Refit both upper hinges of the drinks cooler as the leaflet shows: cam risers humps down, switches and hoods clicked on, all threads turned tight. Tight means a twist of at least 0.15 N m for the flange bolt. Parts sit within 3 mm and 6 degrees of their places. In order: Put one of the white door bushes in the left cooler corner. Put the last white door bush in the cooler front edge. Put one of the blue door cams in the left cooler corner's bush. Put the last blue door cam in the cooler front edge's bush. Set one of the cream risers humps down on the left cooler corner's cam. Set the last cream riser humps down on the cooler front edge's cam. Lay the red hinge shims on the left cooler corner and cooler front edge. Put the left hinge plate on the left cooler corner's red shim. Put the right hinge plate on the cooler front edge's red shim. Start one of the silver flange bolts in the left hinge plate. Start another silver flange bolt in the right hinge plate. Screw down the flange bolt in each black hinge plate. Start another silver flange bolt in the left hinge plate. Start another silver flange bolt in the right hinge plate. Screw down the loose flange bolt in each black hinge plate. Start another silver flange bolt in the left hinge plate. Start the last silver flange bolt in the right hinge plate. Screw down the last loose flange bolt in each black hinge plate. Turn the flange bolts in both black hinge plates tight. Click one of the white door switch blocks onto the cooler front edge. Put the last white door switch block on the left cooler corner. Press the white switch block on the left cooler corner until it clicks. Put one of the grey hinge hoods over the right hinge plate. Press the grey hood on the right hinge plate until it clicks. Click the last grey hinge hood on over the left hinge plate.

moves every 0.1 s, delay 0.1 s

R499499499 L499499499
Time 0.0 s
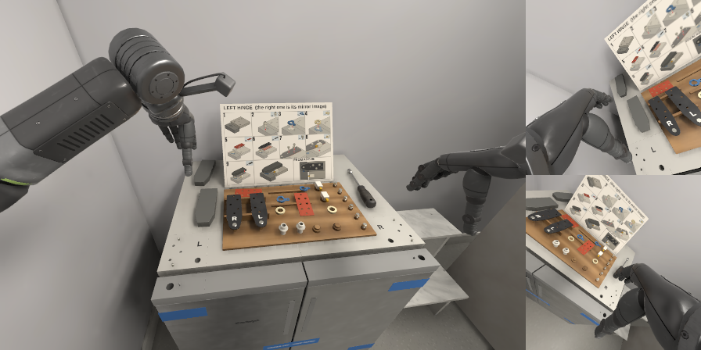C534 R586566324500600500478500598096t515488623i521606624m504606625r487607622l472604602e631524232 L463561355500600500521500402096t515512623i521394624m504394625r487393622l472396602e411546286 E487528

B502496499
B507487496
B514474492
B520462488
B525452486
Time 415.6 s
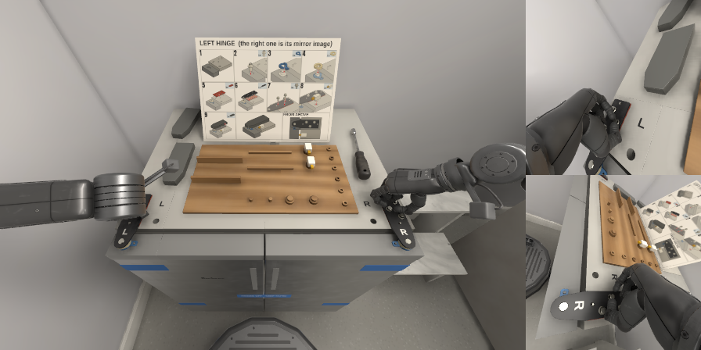C548 R582616321504600498413505550006t517532607i518562608m506543574r490540566l479539560e638553246 L424616321492599506576510436000t518466606i519445608m507456567r490458559l479460554e377551272 E500543

L500500500500515500500
L500500500500516500500t502481488i504519486m500500499r500500499
L500500500500516500500
L500500500500516500500t501480488i505520485
L500500500500516500500t501479487i505520484
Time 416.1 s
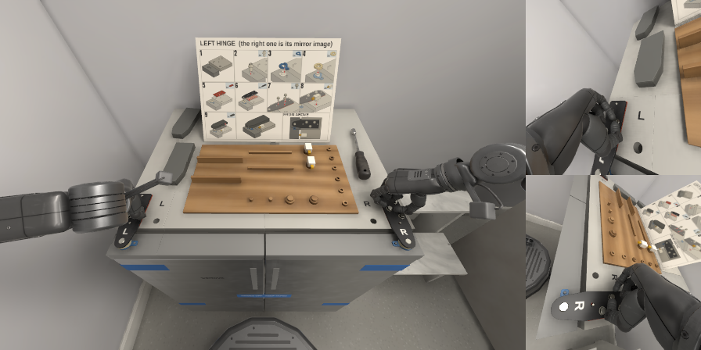C548 R582616321504600498413505550006t517532607i518562608m506543574r490540566l479539560e638553246 L424616322494599508554510417000t520465606i519445608m507456566r490458558l478459553e371552262 E500543

L500500500500516500500
L500500500500515500500t500478486i505521483m500499499r500499499l500500499
L500500501501512500500
Lt500477485i505522482
L500500500500503500500
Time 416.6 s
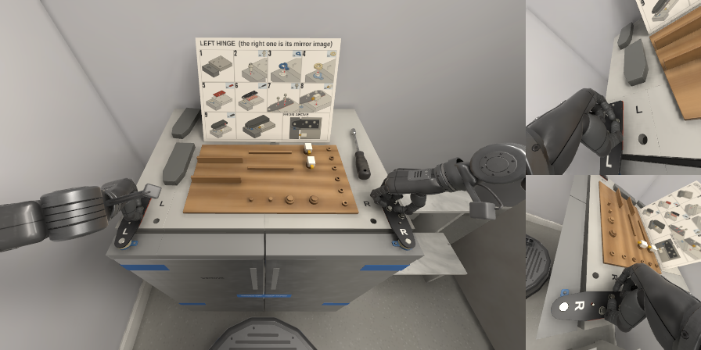C548 R582616321504600498413505550006t517532607i518562608m506543574r490540566l479539560e638553246 L424616322496599510536510407000t520465607i519445609m507455565r490457557l478459552e368552254 E500543

Lt500476483i506523480m500500499
hold
Lt500476482i506524479r500500499
L501500501500505500500
L501500501500510500500t500475481i506525478l501499499
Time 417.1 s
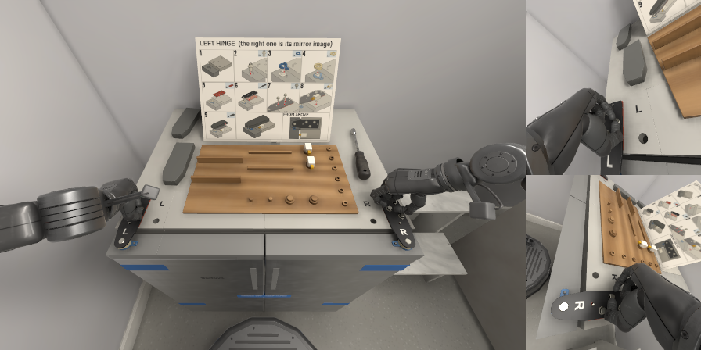C548 R582616321504600498413505550006t517532607i518562608m506543574r490540566l479539560e638553246 L424616322496599509534510407000t520465607i519445609m507455564r490457557l478459552e368552253 E500543

L500500501501509500500
Lt500474480i506526477m500500499l500499499
hold
hold
L501501501500505500500
L501501501500510500500
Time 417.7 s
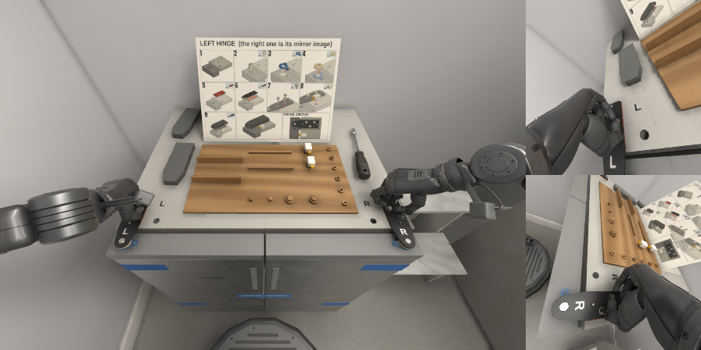C548 R582616321504600498413505550006t517532607i518562608m506543574r490540566l479539560e638553246 L424616322497599510526511404000t520465607i518445609m507455563r490457557l478458551e367553249 E500543

L501501501500509500500
hold
hold
L501501501499506500500
L501501501500511500500i507526475r499499499
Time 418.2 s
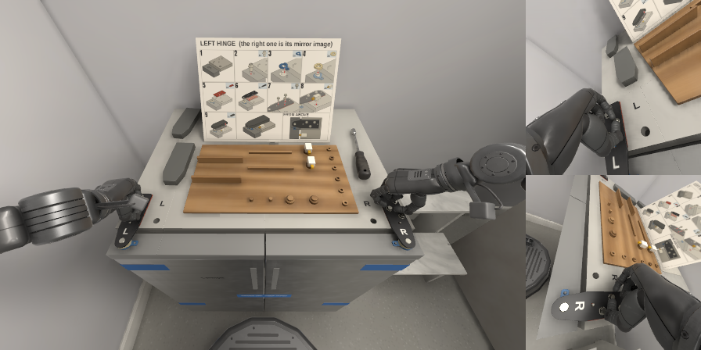C548 R582616321504600498413505550006t517532607i518562608m506543574r490540566l479539560e638553246 L424616322498599511517511402000t521465607i518445609m507455563r490457557l478458551e366553246 E500543

L501501501500509500500
hold
hold
hold
L502500501t499486491i504516489
L502499501t500499500i500501500
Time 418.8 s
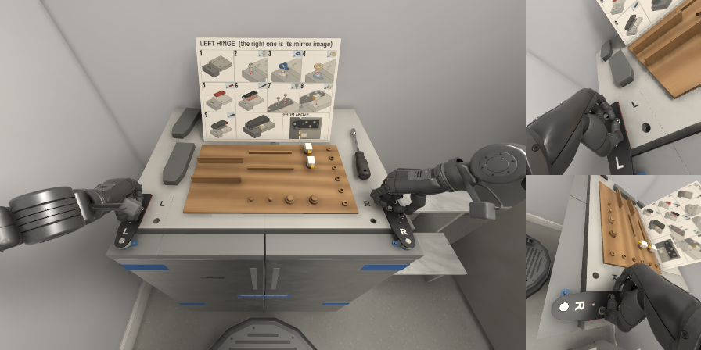C548 R582616321504600498413505550006t517532607i518562608m506543574r490540566l479539560e638553246 L424616322499599510507510401000t521465607i518445609m507455563r489457556l478458551e366553244 E500543

L502498500t500501500i500499500
L501497500t500502500i500498500
Lt501502500i500497500
Lt500504500i499495500m500500501r500501501l500500501
Lt498503500i499494499m500501505r500502503l501502503
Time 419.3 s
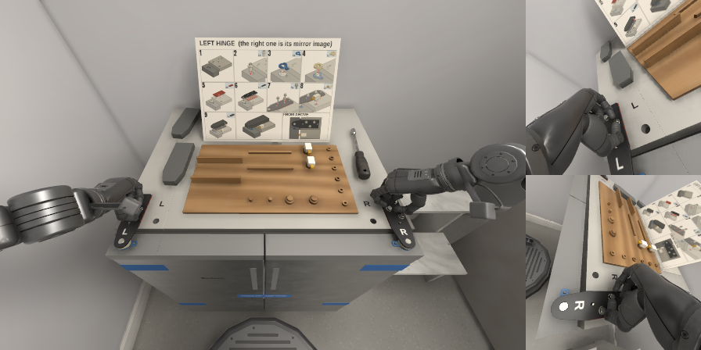C548 R582616321504600498413505550006t517532607i518562608m506543574r490540566l479539560e638553246 L424615322499599510507510401003t521467607i518442609m507455563r489457556l478458551e366553243 E500543

Lt497501500m500502507r501504505l501502506
Li500498499m500502508r500502506l501501503
R500496500 L500496500t499504499i500496499m499500506l501502503
R500490500 L500490500t499507499i499493499m499499504l501502503
R496483500500499501500 L499481498499502500500t499507500r500500502
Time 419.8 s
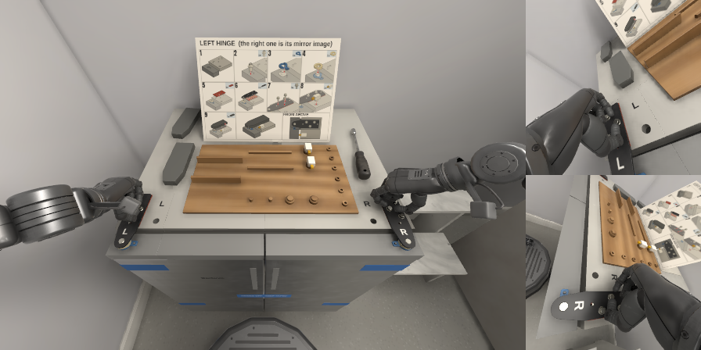C548 R582614321504600498413505550006t517532607i518562608m506543574r490540566l479539560e638553245 L424614322499599510507510401012t518472606i518434608m506457573r490460563l479461557e366553243 E500543

R488478500500497501500 L496474494498505500500i499496500m500500502r500500502l500500502
R474479500501495501500 L489469486498508500500r500500502
R458486500501494501500e494493523 L482465476497510500500r500500502l500499501
R447493499500493501500e490492532 L476465467496511500500e500515444
R442496499500492501500e487492537 L474466464496512500500e503521446
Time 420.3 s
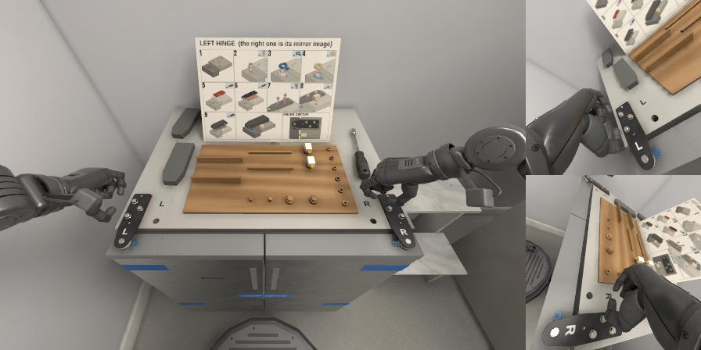C548 R570607321503600499410503544006t517532607i518562608m506543574r490540566l479539560e637551250 L419600315500600507496507400018t517476607i517430608m506457574r490460565l478461559e364553231 E500543

R441499500501492501500e483494541 L473468463496512500500
R442500501501493502500e480495541 L475470465496512500500
R443500500501493502500e477495541 L478475469496510500500
R443499500501493502500e474495541 L482480475497508501500
R444500500500493502500e470495541 L487489482498505501500
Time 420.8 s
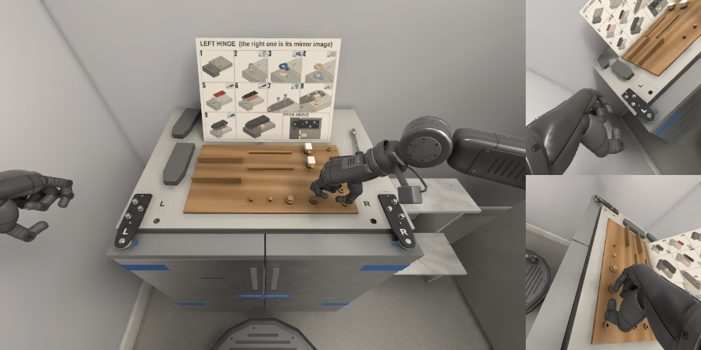C548 R538606321501600500405501530006t517532607i518562608m506543574r490540566l479539560e625547275 L406585296500600501476501403018t517476607i517430608m506457574r490460566l479461559e368564207 E500543

R443499501500493502500 L491496488
R443499501500493502500 L495501494
R443500500501492502500
R443500500501492502500e456499535
R443500500501493502500e454498532 L501499500
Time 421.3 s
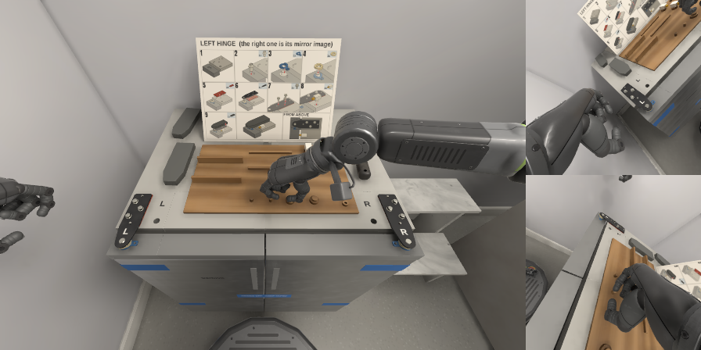C548 R509606322498600500402498517006t517532607i518562608m506543574r490540566l479539560e606546294 L403585293500600500474500404018t517476607i517430608m506457574r490460566l479461559e370566203 E500543

R443499500500493502500e451500529
R444499500500493502500e453502524
R444499500501493503500e450505521
R444499500501493503500e449507518
R443499500500493502500e447508515
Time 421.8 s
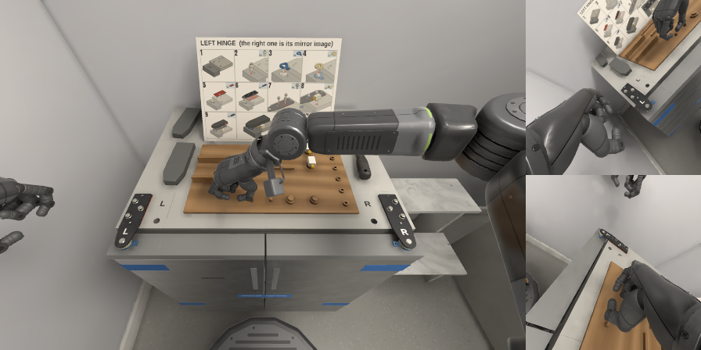C548 R479606322495600500400495505006t517532607i518562608m506543574r490540566l479539560e581547307 L404585293500600500474500404018t517476607i517430608m506457574r490460566l479461559e370566203 E500543

R444499500500493502500e446509511
R444499500501493502500e445510507
R444499500501493502500e445511503
R443499500500492502500e442519499
R444499500500492502500e442523494
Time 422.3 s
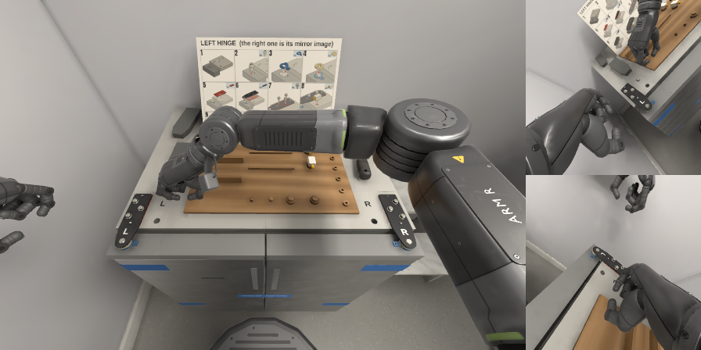C548 R450606322493600499401493492006t517532607i518562608m506543574r490540566l479539560e553553310 L404585293500600500474500404018t517476607i517430608m506457574r490460566l479461559e370566203 E500543

R445501500500493502500
R448505500501494502500
R458511500501495502500
R472516500501496502500
R485518500500497502500
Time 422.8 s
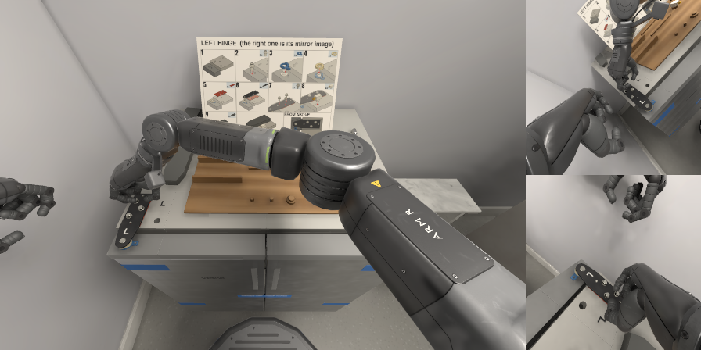C548 R427611322491600498402490481006t517532607i518562608m506543574r490540566l479539560e527563303 L404585293500600500474500404018t517476607i517430608m506457574r490460566l479461559e371566204 E500543

R495516500
R500511500
R501505500501500500500
hold
hold
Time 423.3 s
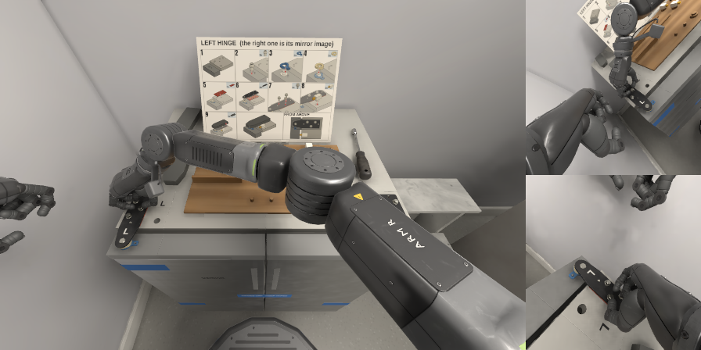C548 R425616322490599498403490480006t517532607i518562608m506543574r490540566l479539560e525566301 L404585293500600500474500404018t517476607i517430608m506457574r490460566l479461559e370566204 E500543

hold
hold
hold
R502499500
L502498500
R502499500
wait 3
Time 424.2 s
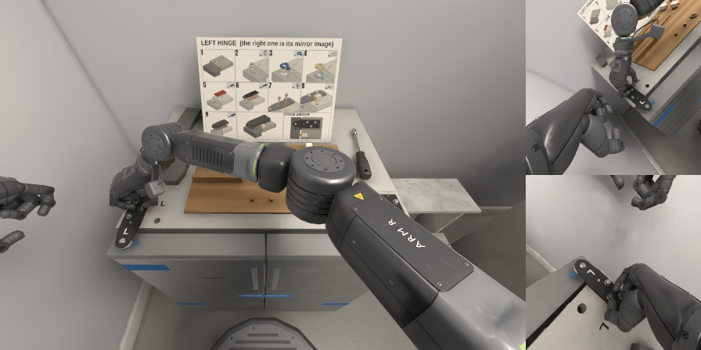C548 R425616322490599498403490480006t517532607i518562608m506543574r490540566l479539560e525566301 L404584293500600500474500404018t517476607i517430608m506457574r490460566l479461559e370566204 E500543

R501500499500498500500
R501502498500496500500t500503500i500497500
Rt500505500i500495500
R501500499
Ri501495500
Rt501497499i501495500
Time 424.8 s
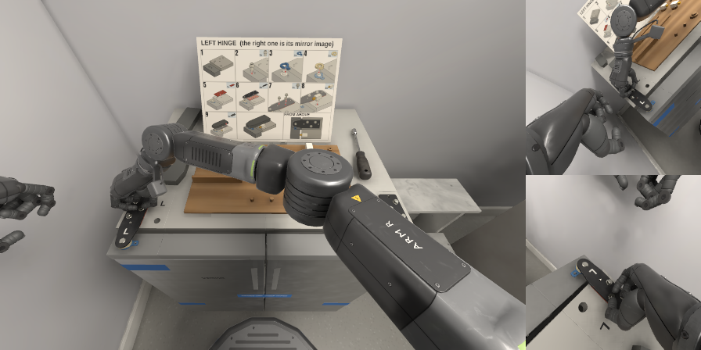C548 R426616322490599497403490477001t517535607i518559608m507543574r490540566l479539560e524567301 L404584293500600500474500404018t517476607i517430608m506457574r490460566l479461559e370566204 E500543

Rt500497499i500495500
Rt501502498i501497498
Rm500500499r500500499l500500499
Rt501505499i501497498r500500498l500500498
Rt500504498i500496498m500500498
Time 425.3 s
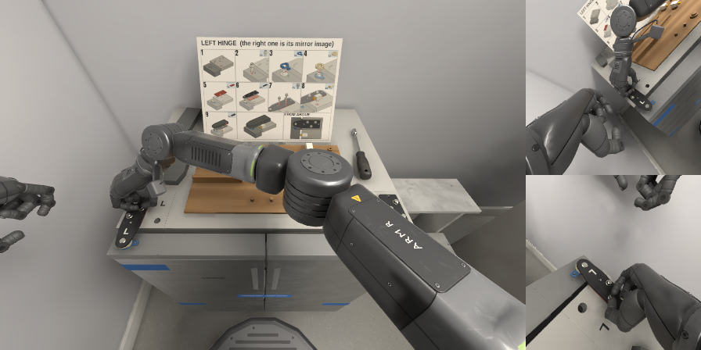C548 R426616322490599497403490477000t518534606i519556608m507543573r490540565l479539559e524567301 L404584293500600500474500404018t517476607i517430608m506457574r490460566l479461559e370566204 E500543

Rt500505498i500494497m500500498r500500498l500501498
Rm500500498r500501498
Rt500506497i501493496m500500498r500501498l500501498
Rt501507497m500500497r500501498
Rt501508497i502492496r500500498l500500498
Rt501508496m500500497r500500498
Rt501509496i502491495m500501498r500501498l501500498
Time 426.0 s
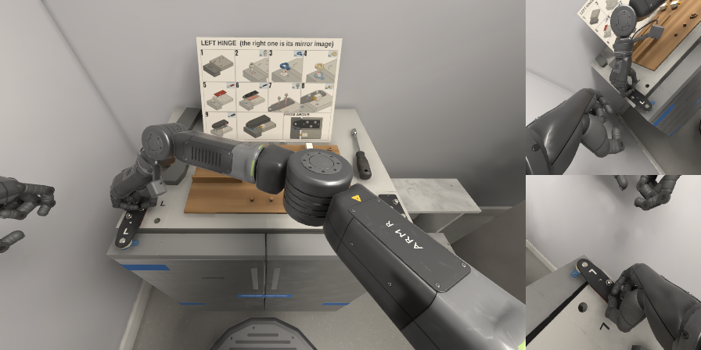C548 R425616322490599498403490477000t518535606i519556608m507543569r490541561l478540555e524567301 L404584293500600500474500404018t517476607i517430608m506457574r490460566l479461559e370566204 E500543

Ri501490494m500501498
Rt500510495i501489494
Rt501511494
Ri502488493
Rt501512494
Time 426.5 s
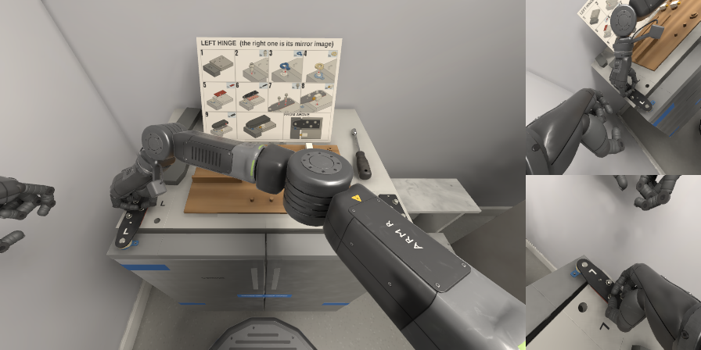C548 R425616322490599498403490477000t518535606i519556608m507544566r490542560l479540554e524567301 L404584293500600500474500404018t517476607i517430608m506457574r490460566l479461559e370566204 E500543

Rt501513493i502487492
hold
Rt502514492i500486491m500500501
hold
Rt503515491i503485490
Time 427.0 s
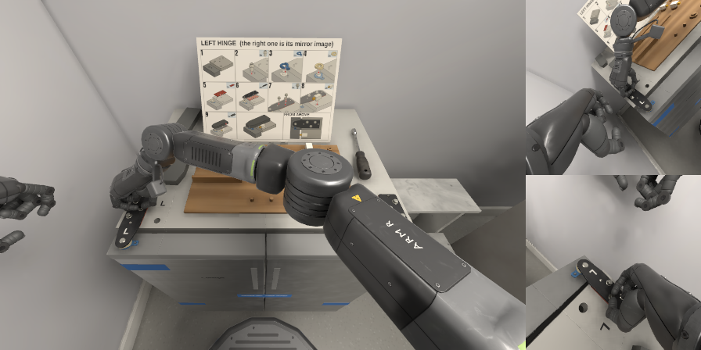C548 R425616322490599497403490477000t517535607i519555608m507544567r490542560l479540554e524567301 L404584293500600500474500404018t517476607i517430608m506457574r490460566l479461559e370566204 E500543

Rt503516491
hold
Rt502517490i503484489m500500499
hold
Rt502518489i503483488
R501500500500504500500
R502500500500510500500t503519488i504482487r499500499e508494505
R502500500500516500500
R502500500500518500500t504520487i504481486m500500499l500501499
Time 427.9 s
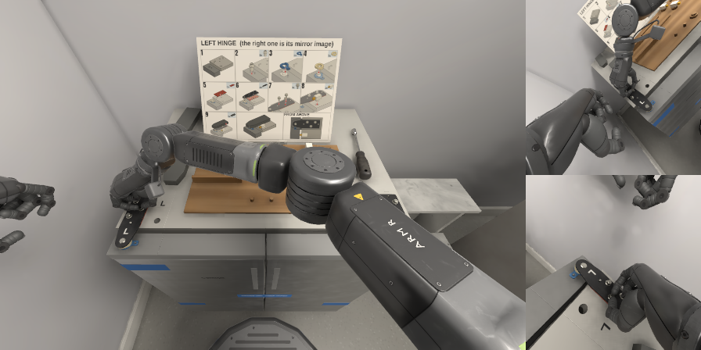C548 R425616322490599498402490483000t517535606i519555608m507544566r490542559l479540554e526566302 L404584293500600500474500404018t517476607i517430608m506457574r490460566l479461559e370566204 E500543

R502500500500519500500e510493505
R502500500500519500500t505521486i504480485r500500499e507496504
R502500500500519500500e505498502
R502500500500518500500t506522485i504479484e503500501
R502500500500515501500
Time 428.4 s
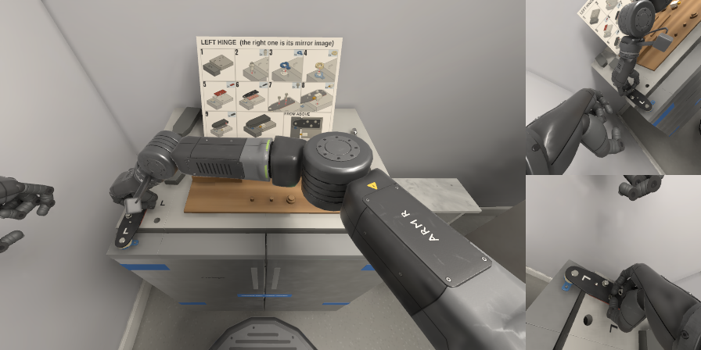C548 R426616322490600502402490517000t515535606i519555608m507544565r490542558l478541553e531562305 L404584293500600500474500404018t517476607i517430608m506457574r490460566l479461559e370566204 E500543

Rt507523484i504478483m500500499r500501499l500500499
R502500500500503500500
Rt509524483i505477482
hold
R502500501500501500500t509525481i505476480r500500499
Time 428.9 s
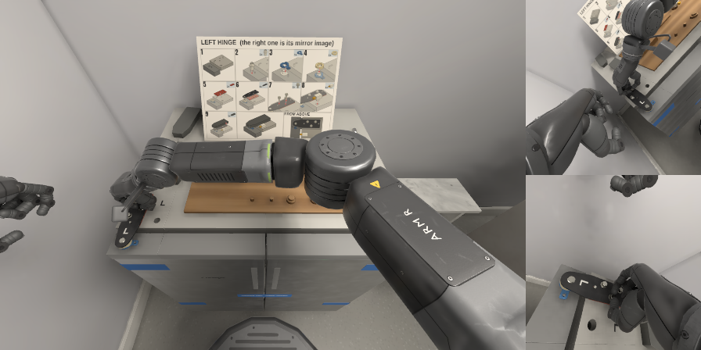C548 R426616322490599503404490527000t514536607i519556609m507544564r490543557l478541552e532561305 L404584293500600500474500404018t517476607i517430608m506457574r490460566l479461559e370566204 E500543

R502501501500506500500e498507498
R502500501500510500500t509526480m500501499e498511498
R502500501500509500500i506475479
Rt510527479i506475478l500501499
hold
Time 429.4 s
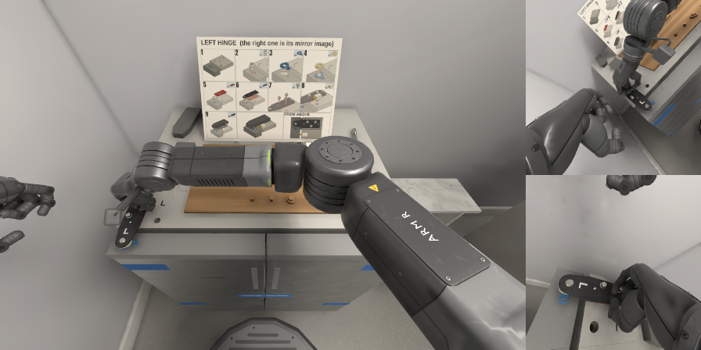C548 R426616322490599504407490536000t513536607i519556609m507545564r490543557l478541552e532564305 L404584293500600500474500404018t517476607i517430608m506457574r490460566l479461559e370566204 E500543

hold
R502501501500506500500e498507498
R502500501500510500500e497512497
R502500501500509500500
hold
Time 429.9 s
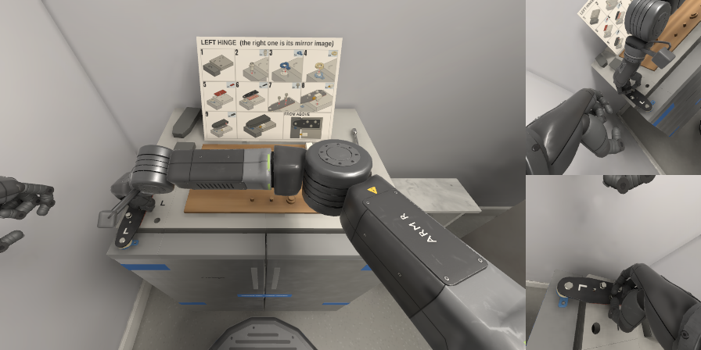C548 R426616322491599505410490543000t513536607i519556609m507545563r490543556l478542551e531567304 L404584293500600500474500404018t517476607i517430608m506457574r490460566l479461559e370566204 E500543

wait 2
Rt507515491i503485491
R502499502t499500500i500499500
R502498502t500499500i500501500
R502497502t500498500i500502500
Rt500497500i500503500
